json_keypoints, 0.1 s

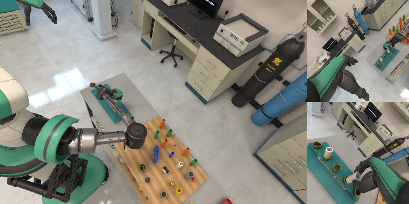R 452 -243 131, 0 0 -100, 95 -31 0, 17, tips 15 30 124, 24 63 125, 7 62 125, -10 43 56, -22 42 51. L 480 132 565, 0 0 -100, -62 78 0, 96, tips 15 12 123, 21 -106 124, 4 -106 125, -13 -107 122, -28 -104 102. Base. Camera -155 -541 1111, 57 4 -82, 27 -95 15
{"right": {"points": [451.9, -242.6, 250.8, 434.4, -237.1, 130.8, 470.0, -248.9, 130.9], "thumb": [15.5, 30.0, 123.8], "index": [23.5, 63.2, 125.1], "middle": [6.6, 61.8, 124.9], "ring": [-10.1, 43.3, 55.7], "little": [-22.0, 41.8, 51.1]}, "left": {"points": [480.1, 132.4, 685.2, 444.2, 177.9, 565.2, 516.2, 87.0, 565.3], "thumb": [15.1, 12.0, 123.1], "index": [21.1, -105.7, 124.2], "middle": [4.0, -106.2, 125.3], "ring": [-12.5, -106.9, 121.5], "little": [-28.1, -104.4, 102.2]}, "base": [0.0, 0.0, 0.000]}

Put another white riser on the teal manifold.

{"right": {"points": [451.7, -243.0, 248.7, 441.4, -239.6, 128.6, 463.0, -246.8, 128.7], "thumb": [16.3, 40.4, 120.8], "index": [22.6, 58.4, 123.7], "middle": [6.3, 56.9, 123.0], "ring": [-10.2, 43.6, 55.5], "little": [-21.6, 41.8, 51.1]}, "left": {"points": [480.2, 132.6, 685.1, 444.2, 178.1, 565.1, 516.3, 87.2, 565.1]}}
